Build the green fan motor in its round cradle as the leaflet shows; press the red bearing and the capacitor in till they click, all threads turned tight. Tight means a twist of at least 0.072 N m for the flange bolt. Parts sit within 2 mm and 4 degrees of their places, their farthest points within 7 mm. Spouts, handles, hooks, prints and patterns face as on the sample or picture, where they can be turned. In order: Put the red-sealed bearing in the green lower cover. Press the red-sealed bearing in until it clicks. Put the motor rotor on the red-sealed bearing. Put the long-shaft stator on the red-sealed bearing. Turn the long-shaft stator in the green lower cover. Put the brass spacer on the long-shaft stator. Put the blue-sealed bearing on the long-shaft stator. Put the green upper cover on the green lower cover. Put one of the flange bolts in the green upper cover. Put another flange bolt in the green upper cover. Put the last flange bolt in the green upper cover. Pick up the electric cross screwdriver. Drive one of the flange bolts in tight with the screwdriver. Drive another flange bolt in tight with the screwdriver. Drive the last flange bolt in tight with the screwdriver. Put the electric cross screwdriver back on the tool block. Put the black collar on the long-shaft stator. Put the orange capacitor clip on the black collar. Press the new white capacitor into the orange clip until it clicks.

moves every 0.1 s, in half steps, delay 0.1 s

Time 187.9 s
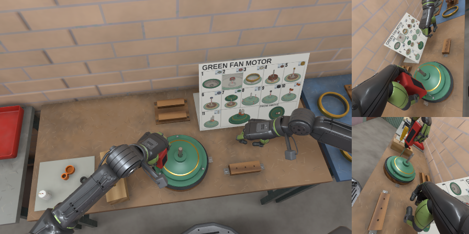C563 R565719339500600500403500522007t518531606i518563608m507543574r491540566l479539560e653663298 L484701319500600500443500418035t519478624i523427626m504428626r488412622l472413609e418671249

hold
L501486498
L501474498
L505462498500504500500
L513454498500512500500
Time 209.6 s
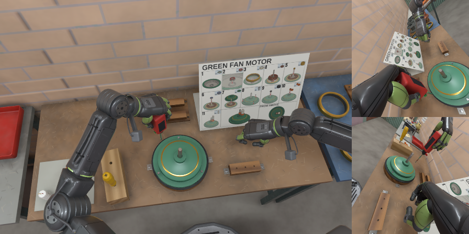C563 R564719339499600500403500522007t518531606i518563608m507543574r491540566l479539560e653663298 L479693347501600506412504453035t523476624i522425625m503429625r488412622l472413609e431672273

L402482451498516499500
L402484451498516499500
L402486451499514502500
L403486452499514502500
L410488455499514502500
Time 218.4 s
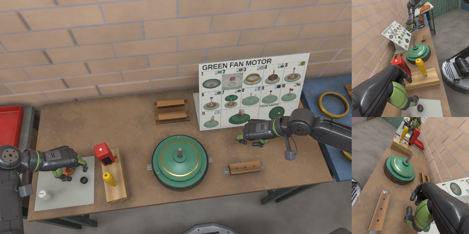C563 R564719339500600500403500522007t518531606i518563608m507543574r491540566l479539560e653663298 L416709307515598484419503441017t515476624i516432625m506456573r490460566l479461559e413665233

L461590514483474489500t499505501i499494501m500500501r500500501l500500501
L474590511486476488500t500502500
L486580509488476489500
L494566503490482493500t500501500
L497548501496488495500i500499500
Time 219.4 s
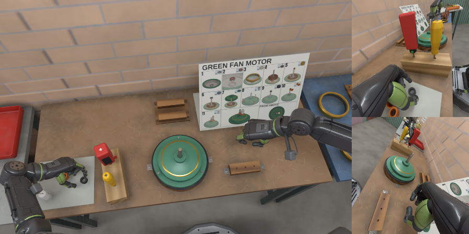C563 R564719339500600500403500522007t518531606i518563608m507543574r491540566l479539560e653663298 L407740309534591477440502420023t515480624i515427626m506456574r490460566l478461560e421679249

hold
hold
L502510505
L503524511
L503526511
L502522505
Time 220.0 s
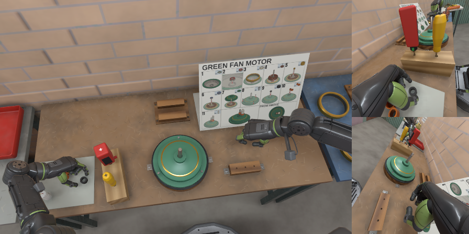C563 R564719339500600500403500522007t518531606i518563608m507543574r491540566l479539560e653663298 L407744311534591477440502420023t515480624i515427625m506456574r490460566l478461560e423681254

L502518501
L503516499
L503512499
L503508499
L505504498
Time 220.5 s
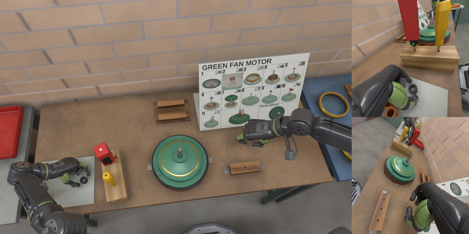C563 R564719339500600500403500522007t518531606i518563608m507543574r491540566l479539560e653663298 L407749312534591477440502420023t515480624i515427626m506456574r490460566l478461560e427682262

hold
hold
L502498496t500495500i500505500
L502496496
L504494497i500506500
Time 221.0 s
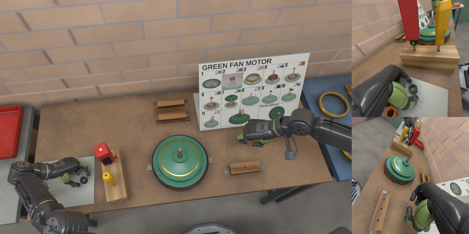C563 R564719339500600500403500522007t518531606i518563608m507543574r491540566l479539560e653663298 L407749312533591476439501420021t515479624i515429626m506456574r490460566l478461560e428681263

Lt500496500i500506500
Lt500496500i500506500
Li500506500
Lt499500500i500502499
Lt500496499i501506498m500500499r500500499l500500499
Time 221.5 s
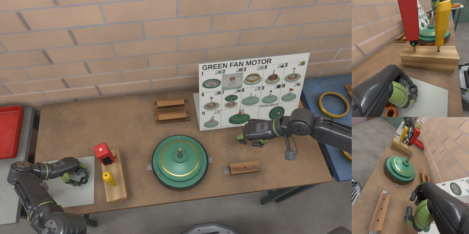C563 R564719339500600500403500522007t518531606i518563608m507543574r491540566l479539560e653663298 L407749312533591477439502420014t515475624i515435626m506456574r490460566l478461560e427682262

Lt501491498i502509497m500500497r500500497l501500497
Lt501487497i501511497
Lt501488497i501510497m500500497r500500497l501499497
Lm500500497r500500497l501499497
L504494497i502511497m500500497
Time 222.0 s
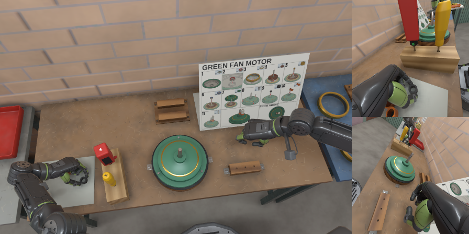C563 R564719339500600500403500522007t518531606i518563608m507543574r491540566l479539560e653663298 L407749312533591477439502420012t515474624i515437625m506456571r490460563l479460556e427682261

L504484497m500500497r500500497l500500498
L502468496
L502450496m500500497r500499497l500500498
L503436495
L508416493500498500500
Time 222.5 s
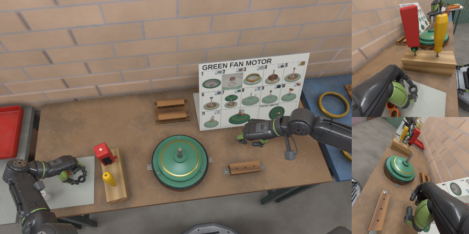C563 R564719339500600500403500522007t518531606i518563608m507543574r491540566l479539560e653663298 L407741312533591477439502420012t515473624i516437625m507456566r490460559l479460553e423681255

L512400490m500500497r500499498l500499498e469458443
L520392488500498500500e471452444
L529390484500498500500e475452444
L541398478500498500500m500499499r500499499l500499499e479452441
L549402476500498500500
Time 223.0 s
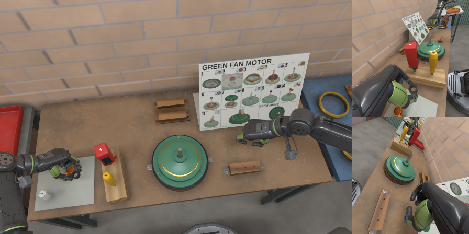C563 R564719339500600500403500522007t518531606i518563608m507543574r491540566l479539560e653663298 L412714309534591477441502419012t515473624i516437625m507456563r490458557l478459551e415670239

L563412474500498500500
L577422475500498500500
L589438477500498500500
L596450480501498498500
L603466489501498498500
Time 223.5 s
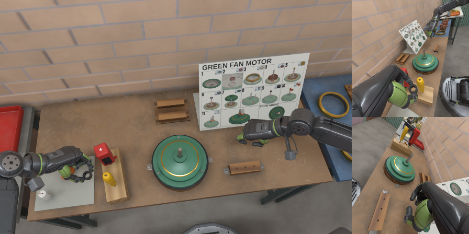C563 R564719339500600500403500522007t518531606i518563608m507543574r491540566l479539560e653663298 L432694303533592478442501418013t515473624i516437625m507455563r490458556l478458550e412656224

L608476500
L609488512502498501500
L608498523502496501500
L601504535
L598508545501496498500
